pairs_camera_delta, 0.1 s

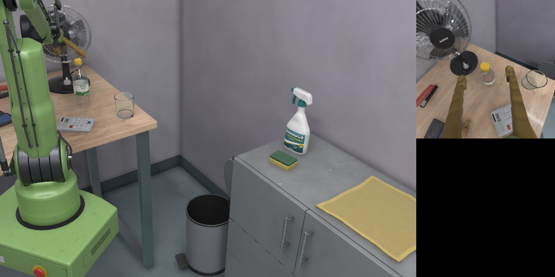R -559 -348 1801, 12 26 96, 98 12 -15, 96. Camera 1796, 3 -86 -52

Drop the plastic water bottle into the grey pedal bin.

position x=+0 y=+1 z=+5
